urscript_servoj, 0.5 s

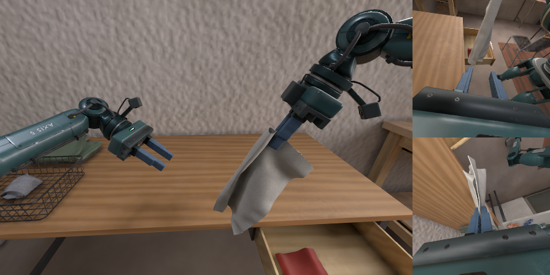R joints 149 50 -130 103 -39 70 144, 435 -183 1160, 13 45 -88, -96 27 0, 3. L joints 89 33 -79 68 -40 81 -73, 518 60 1077, -27 -80 -54, -95 32 0, 38. Torso joints 369. Base. Head -6 26. Camera 121 -9 1329, 90 -9 -43, -10 -100 0
servoj([2.5990, 0.8775, -2.2660, 1.7904, -0.6820, 1.2183, 2.5057]) # right
rq_move(249) # right
servoj([1.5546, 0.5720, -1.3854, 1.1944, -0.6906, 1.4209, -1.2752]) # left
rq_move(166) # left
set_torso([0.369])
set_base([0.000, 0.000, 0.0000])
set_head([-0.0986, 0.4490])

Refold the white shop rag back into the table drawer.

servoj([2.5250, 0.8126, -2.1673, 1.7262, -0.7656, 1.3982, 2.4441]) # right
rq_move(246) # right
servoj([1.5950, 0.6390, -1.3991, 1.2316, -0.7261, 1.4434, -1.2466]) # left
rq_move(162) # left
set_base([0.000, 0.000, -0.0001])
set_head([-0.1001, 0.4503])
